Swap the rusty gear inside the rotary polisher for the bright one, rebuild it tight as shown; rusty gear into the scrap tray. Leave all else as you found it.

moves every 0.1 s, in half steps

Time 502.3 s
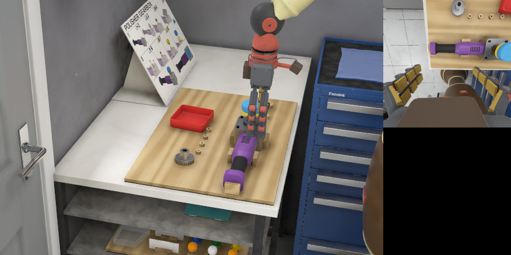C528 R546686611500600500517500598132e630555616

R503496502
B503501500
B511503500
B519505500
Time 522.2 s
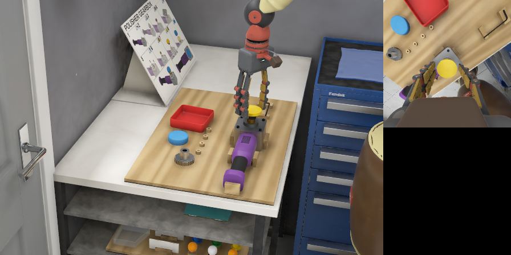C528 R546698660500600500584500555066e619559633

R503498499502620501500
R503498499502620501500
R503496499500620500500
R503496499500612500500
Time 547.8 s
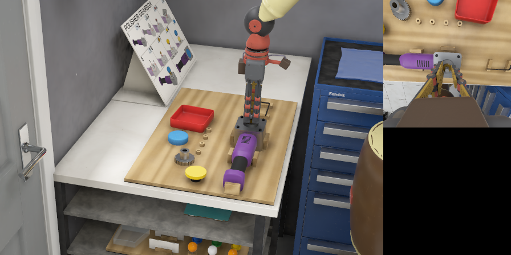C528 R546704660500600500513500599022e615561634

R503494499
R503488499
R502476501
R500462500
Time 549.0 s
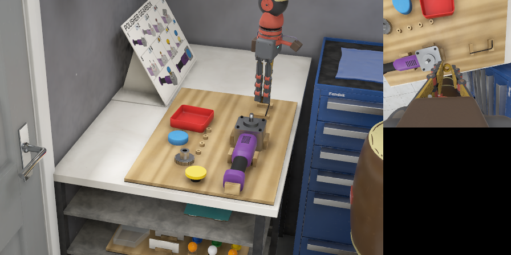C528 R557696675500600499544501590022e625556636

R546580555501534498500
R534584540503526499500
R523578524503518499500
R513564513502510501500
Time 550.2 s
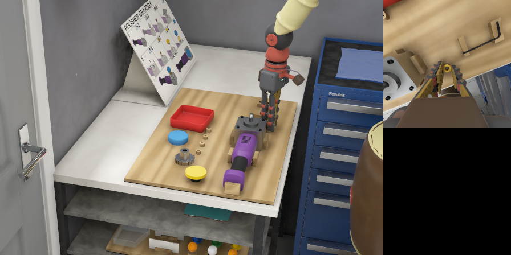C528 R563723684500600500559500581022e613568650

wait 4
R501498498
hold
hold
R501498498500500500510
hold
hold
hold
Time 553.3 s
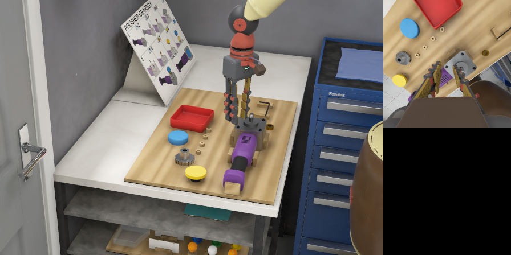C528 R536703655501600501579499561032e609563633

R502508501
R502500501499500502500
R502498501
hold
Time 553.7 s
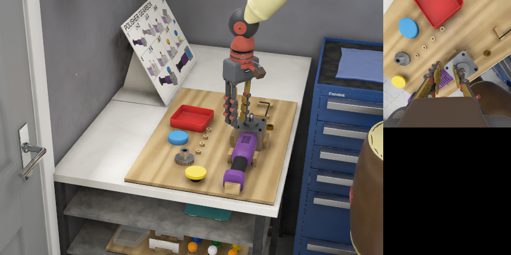C528 R536704655500600500579500561032e609563633

hold
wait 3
R503496502
hold
hold
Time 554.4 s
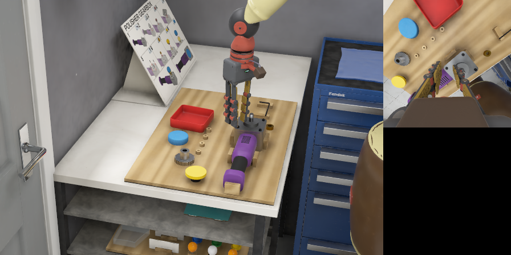C528 R536704656500600500579500561032e609563633

hold
R502498501500500500483
hold
hold
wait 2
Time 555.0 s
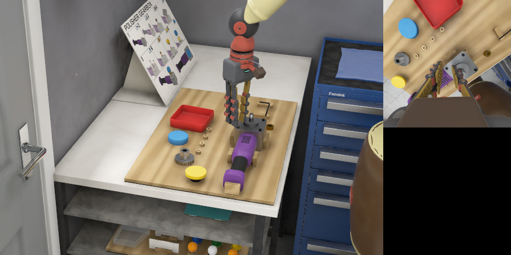C528 R536704656500600500579500561023e609563633

hold
hold
hold
R502500501
R502510501
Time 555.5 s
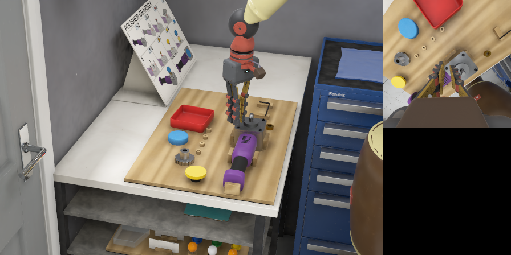C528 R536704656500600500579500561015e609563633

R502516501
R503516499
R503508499500512500500
R506502502500536500500
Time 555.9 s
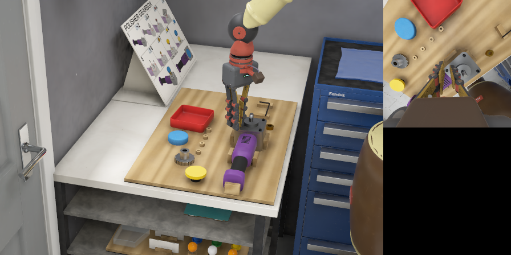C528 R536707656500600500583500556015e607565634

R506498502500540500500
R504498500500524500500
hold
hold
R502498501499500502485
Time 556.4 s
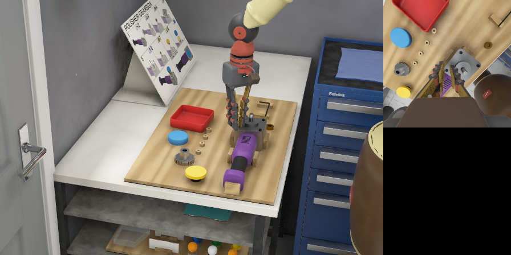C528 R536707656500600500590499543015e607565634

hold
hold
R502498501500500500500
hold
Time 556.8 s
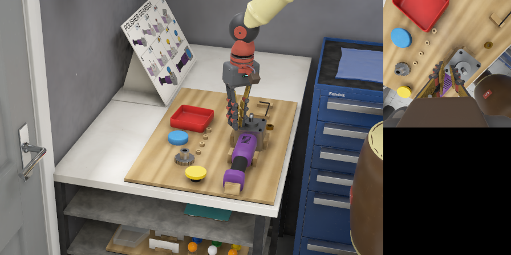C528 R536707656500600500590500543013e607565634

hold
R504498500
hold
hold
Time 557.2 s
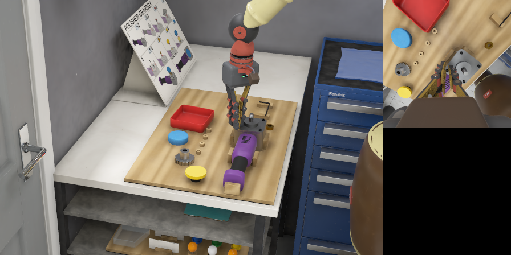C528 R536708656500600500590500543007e607565634

hold
R504498500500492500500
R501496498500452500500
R499496497501410498500
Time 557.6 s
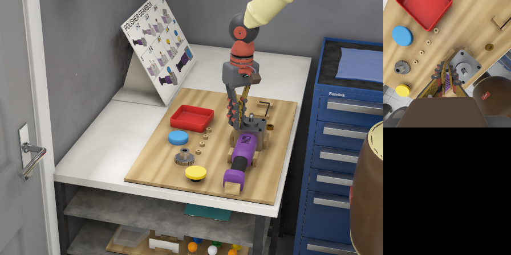C528 R536708656499600500585500553006e607565634

R499496494501384498500
R499496494500380500500
R502496494498380499500
R503496492498380499500
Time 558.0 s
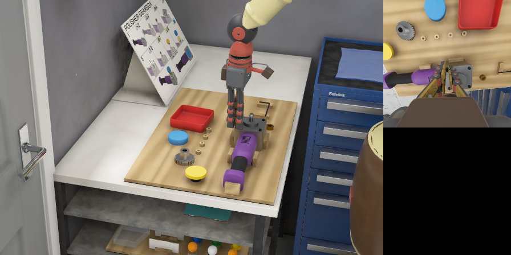C528 R535707655500600500519500598006e607565633

R504496493500380500500
R504496493500380500500
R506496494500380500500
R508496495498380499500
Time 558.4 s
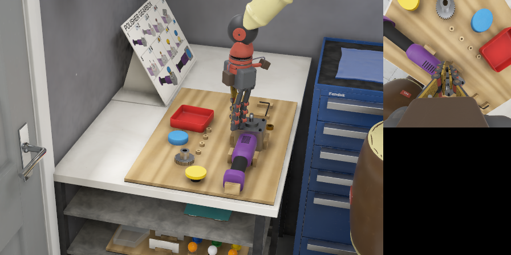C528 R535707653500600500440499580006e607565633

R509496496498380499500
R509496496500380500500
R511496498500380500500
R510496499500380500500
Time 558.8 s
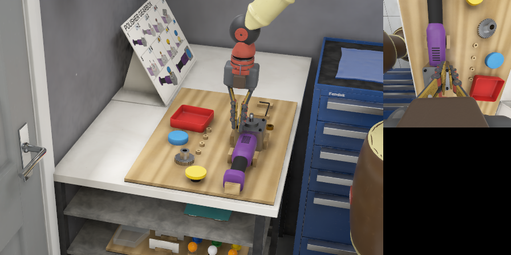C528 R536707652500600500400500508006e608564632

R511496502501380498500
R511496502500388500500
R508496503500426500500
hold
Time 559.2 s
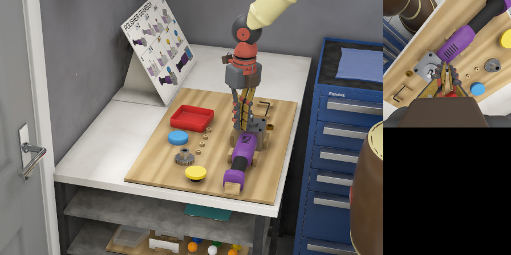C528 R538707653500600500420500440006e609564632

hold
hold
R503498499500500500510
R503498499500500500508
hold
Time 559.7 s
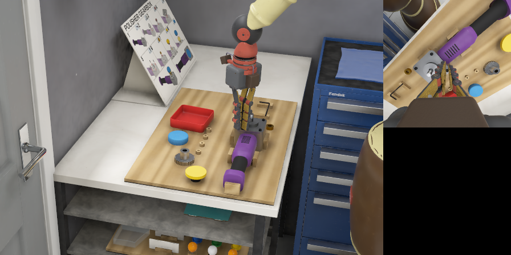C528 R538707653500600500422500438006e609564632

hold
hold
R503498499
R502496501
hold
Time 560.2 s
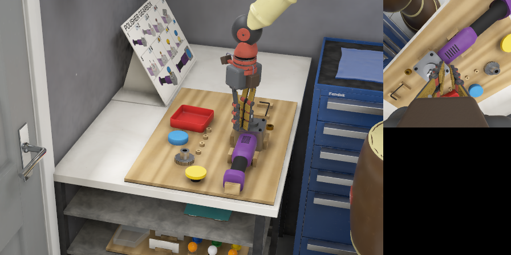C528 R538707653500600500422500438014e609564632

R500496500500526500500
R498496499500570500500
R496498500500604500500
R494498501500616500500
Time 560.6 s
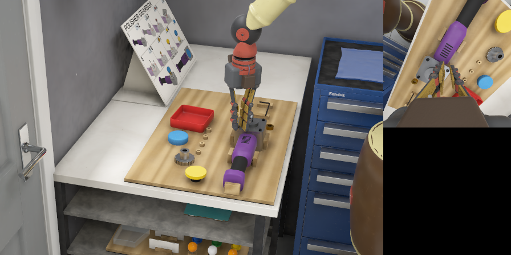C528 R537707652500600500403500474014e608564632

R494496501500618500500
R496496502500618500500
R498496503500618500500
R498498503500618500500
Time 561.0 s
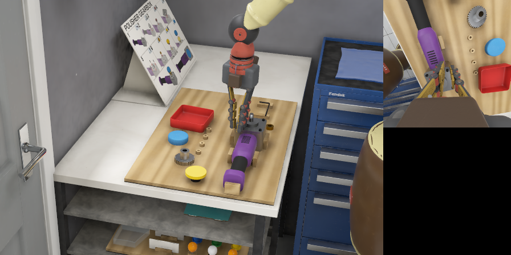C528 R536707653500600500416500554014e607565633

R497498505500618500500
R498498506500618500500
R500498507500620500500
R503496507500620500500
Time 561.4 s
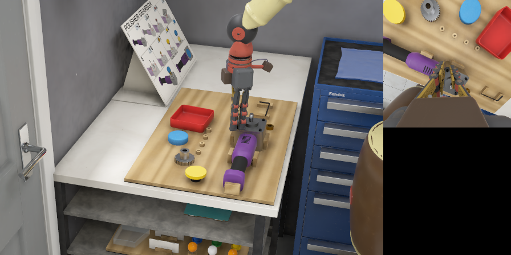C528 R535707654500600500483500599014e607565633

R505496508500618500500
R505496508500618500500
R506498506500618500500
R506498506500618500500
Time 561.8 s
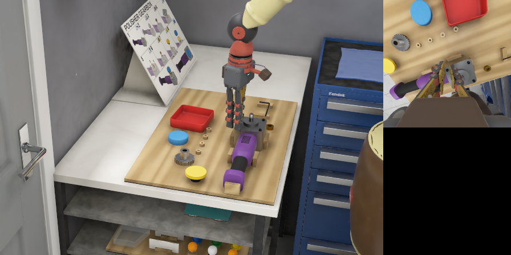C528 R535707655500600500561500579014e607565634

R507498504500594500500
R505496503500550500500
hold
hold
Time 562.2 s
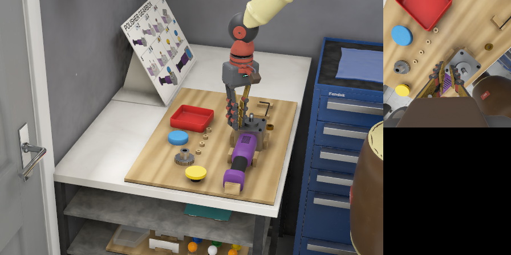C528 R536707656500600500589500546014e607565634

hold
R503498499500500500486
hold
hold
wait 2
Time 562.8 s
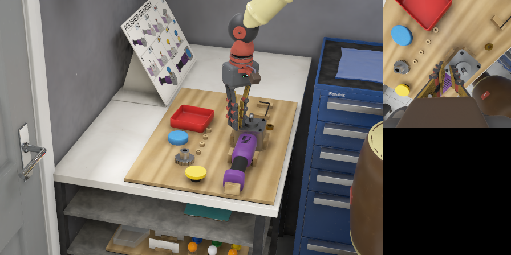C528 R536707656500600500589500547013e607565634

hold
hold
hold
hold
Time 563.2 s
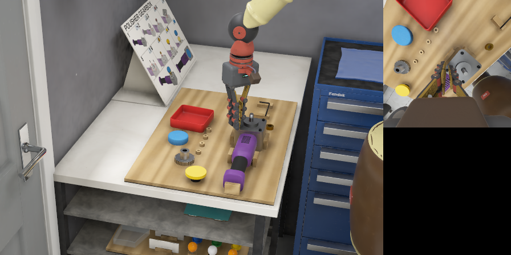C528 R536707656500600500588500547007e607565634

hold
R502496501500474500500
R501496498500430500500
R499496497500396500500
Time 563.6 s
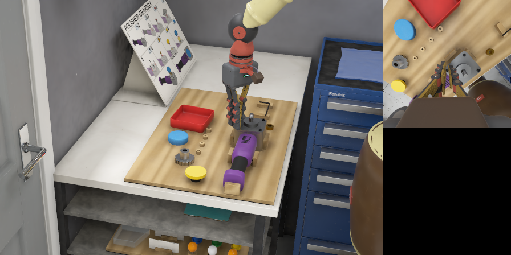C528 R535707655500600500577500564006e607565634

R499496494500384500500
R500496496500382500500
R502496494500382500500
R502498494500382500500
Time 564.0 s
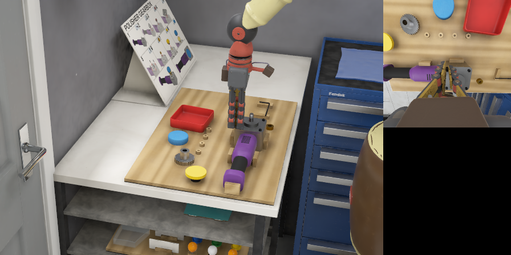C528 R535707654500600500506500600006e607565633

R504498493500382500500
R506498494498380499500
R506498494498380499500
R508498495498382499500
